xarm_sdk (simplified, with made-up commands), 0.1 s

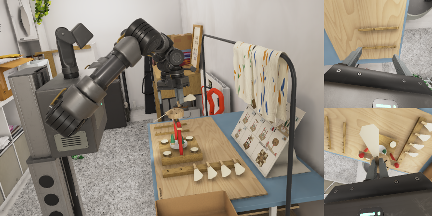R 495 81 1017, 3 4 -100, 50 -86 -2, 9. L 467 367 931, 0 0 -100, -96 28 0, 88. Base. Camera 349 -1137 1407, 5 95 -32, 99 -8 -11
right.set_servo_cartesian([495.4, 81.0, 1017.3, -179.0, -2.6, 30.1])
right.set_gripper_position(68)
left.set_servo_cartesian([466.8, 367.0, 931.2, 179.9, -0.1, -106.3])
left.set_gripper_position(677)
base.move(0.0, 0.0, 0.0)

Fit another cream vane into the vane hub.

right.set_servo_cartesian([495.4, 81.2, 1013.1, -179.3, -3.3, 30.1])
right.set_gripper_position(0)
left.set_servo_cartesian([467.0, 366.6, 931.2, 179.9, 0.0, -106.3])
